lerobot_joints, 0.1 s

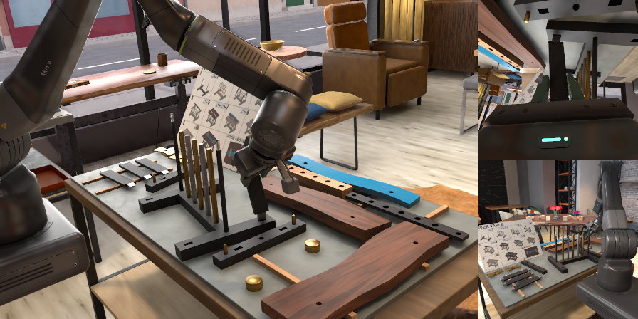R joints 44 51 71 42 82 -144, 488 -271 152, 25 67 -69, -97 16 -19, 33. Torso joints 492. Base. Camera -71 -1003 532, 55 76 -35, 79 -60 -8
{"j1.pos": 43.6, "j2.pos": 51.3, "j3.pos": 71.2, "j4.pos": 42.0, "j5.pos": 82.2, "j6.pos": -144.0, "grip.pos": 30, "t1.pos": 491.9, "forward.pos": 0.0, "left.pos": 0.0, "turn_left.pos": 0.0}

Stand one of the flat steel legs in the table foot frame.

{"j1.pos": 43.7, "j2.pos": 51.8, "j3.pos": 71.3, "j4.pos": 42.1, "j5.pos": 81.9, "j6.pos": -144.5, "grip.pos": 0, "t1.pos": 492.0, "forward.pos": 0.0, "left.pos": 0.0, "turn_left.pos": 0.0}
